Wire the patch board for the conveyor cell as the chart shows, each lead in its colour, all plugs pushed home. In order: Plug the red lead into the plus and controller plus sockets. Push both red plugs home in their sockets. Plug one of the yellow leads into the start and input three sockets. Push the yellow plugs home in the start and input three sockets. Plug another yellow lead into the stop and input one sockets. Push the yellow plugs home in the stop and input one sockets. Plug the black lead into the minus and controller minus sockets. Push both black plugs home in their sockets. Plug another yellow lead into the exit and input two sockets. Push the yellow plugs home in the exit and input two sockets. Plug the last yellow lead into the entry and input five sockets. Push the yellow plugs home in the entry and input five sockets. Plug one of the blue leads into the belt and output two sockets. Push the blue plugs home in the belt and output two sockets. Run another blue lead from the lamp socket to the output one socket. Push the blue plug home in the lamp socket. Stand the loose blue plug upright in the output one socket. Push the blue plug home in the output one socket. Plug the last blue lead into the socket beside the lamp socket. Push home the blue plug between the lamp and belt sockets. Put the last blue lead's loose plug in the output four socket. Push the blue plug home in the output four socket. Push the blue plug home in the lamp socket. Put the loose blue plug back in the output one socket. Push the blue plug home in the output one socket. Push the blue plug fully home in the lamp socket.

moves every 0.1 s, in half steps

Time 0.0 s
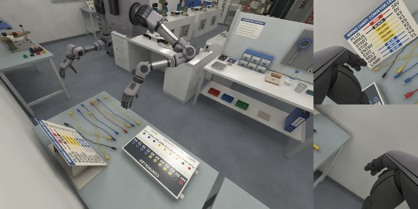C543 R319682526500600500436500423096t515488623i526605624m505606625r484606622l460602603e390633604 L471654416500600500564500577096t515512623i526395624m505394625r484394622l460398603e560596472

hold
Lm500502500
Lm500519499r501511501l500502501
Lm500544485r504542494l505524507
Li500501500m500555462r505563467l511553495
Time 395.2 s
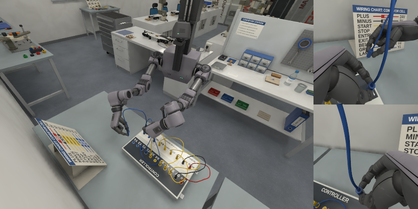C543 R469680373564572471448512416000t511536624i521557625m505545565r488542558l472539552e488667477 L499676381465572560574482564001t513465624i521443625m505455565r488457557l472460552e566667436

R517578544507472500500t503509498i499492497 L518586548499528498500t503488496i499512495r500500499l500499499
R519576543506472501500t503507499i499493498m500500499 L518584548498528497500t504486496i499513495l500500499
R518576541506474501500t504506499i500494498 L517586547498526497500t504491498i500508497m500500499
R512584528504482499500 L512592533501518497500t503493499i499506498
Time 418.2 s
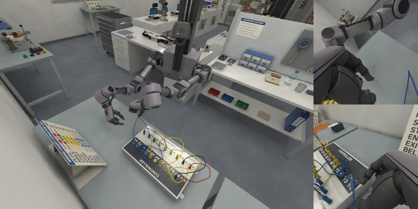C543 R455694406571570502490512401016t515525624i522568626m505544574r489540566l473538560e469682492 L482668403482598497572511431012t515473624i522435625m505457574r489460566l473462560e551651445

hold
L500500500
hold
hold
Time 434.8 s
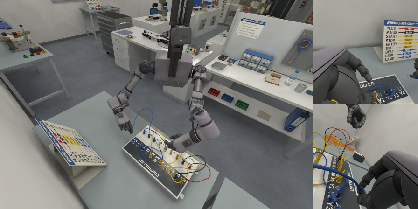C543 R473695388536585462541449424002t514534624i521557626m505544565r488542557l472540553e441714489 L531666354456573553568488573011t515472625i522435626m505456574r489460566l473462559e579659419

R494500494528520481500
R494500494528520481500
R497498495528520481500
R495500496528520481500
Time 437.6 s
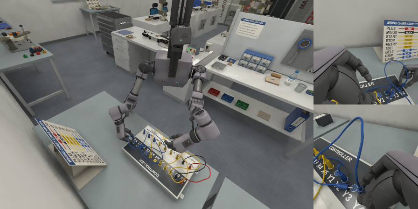C543 R475714384569573497478516404001t514535624i521557626m505545563r488543556l472540551e459719479 L531666354456573553568488573011t515472625i522435626m505456574r489460566l473462559e579659419

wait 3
R500500500
hold
R500502500
hold
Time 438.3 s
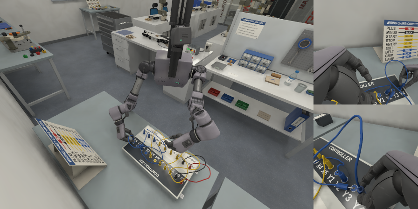C543 R475714384569573497478516404001t514535624i521557626m505545563r488543556l472540551e459719479 L531666354456573553568488573011t515472625i522435626m505456574r489460566l473462559e579659419

R499504503
R498506501
R500508500
R500508500
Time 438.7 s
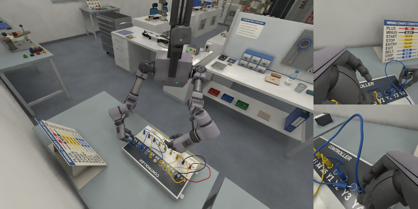C543 R475716384569573497478516404001t514535624i521557626m505545563r488543556l472540551e459720479 L531666354456573553568488573011t515472625i522435626m505456574r489460566l473462559e579659419

R500506500
hold
hold
hold
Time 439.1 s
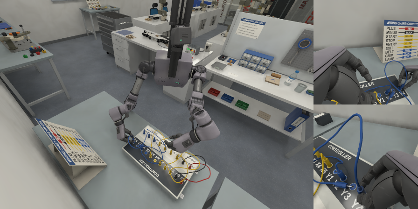C543 R475716384569573497478516404001t515535624i521557626m505545563r488543556l472540551e459720480 L531666354456573553568488573011t515472625i522435626m505456574r489460566l473462559e579659419

R501506502t504519493i498480491r500500499
R501508502t504520493i498479491
R501508502t504521492i498478490
R501510502
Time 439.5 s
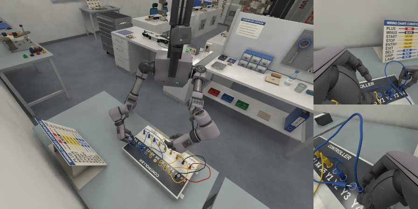C543 R475717384569573496478516404001t515535624i521557626m505545563r488543556l472540551e459720480 L531666354456573553568488573011t515472625i522435626m505456574r489460566l473462559e579659419

R501510502
R501508502
hold
R501508502
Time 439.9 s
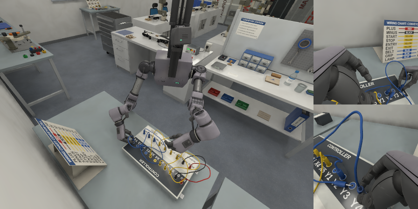C543 R475717384569573496478516404001t515535624i521557626m505545563r488543555l472540551e459720480 L531666354456573553568488573011t515472625i522435626m505456574r489460566l473462559e579659419

hold
hold
R501504502
R500502500
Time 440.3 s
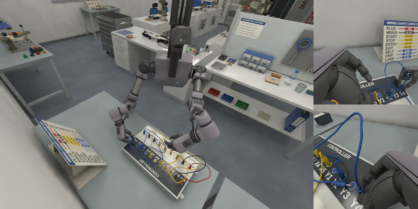C543 R475718384569573496478516404001t515535624i521557626m505545563r488543555l472540551e459720480 L531666354456573553568488573011t515472625i522435626m505456574r489460566l473462559e579659419

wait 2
Rt503516495i498484493
Rt501505498i499494498
Rt500499500i500501500
hold
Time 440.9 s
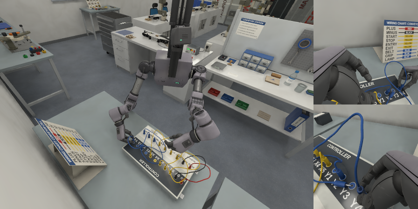C543 R475718384569573496478516404003t515533624i521557626m505545563r488543555l472540551e459720480 L531666354456573553568488573011t515472625i522435626m505456574r489460566l473462559e579659419

Ri500501500
Rt500499500i500501500
Rt500497500i500502500
Rt501494500i501506499m500499503r500499503l500499502
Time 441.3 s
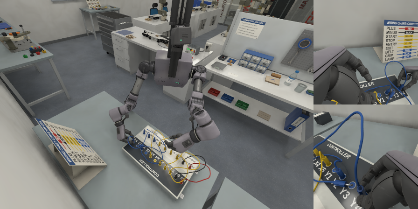C543 R475718384569573497478516404007t514531624i522560626m505545563r488543556l472540551e460720480 L531666354456573553568488573011t515472625i522435626m505456574r489460566l473462559e579659419

Rt501496500m500499507r500497506l500499504
Rt500499500i500503500m500498507r500497507l500499504
Rt500501500m500500506r500498506l500499505
Rm500500505r500500504l500499504
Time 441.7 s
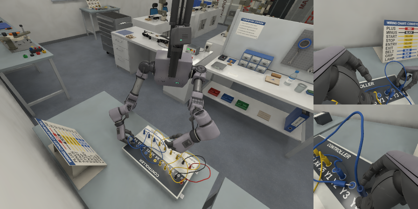C543 R475718384569573497478516404010t515528624i522564626m505543570r489540563l473539556e460720480 L531666354456573553568488573011t515472625i522435626m505456574r489460566l473462559e579659419

R500498500r500500503l500499503
R500494500l500499502
R500490500
R500492500
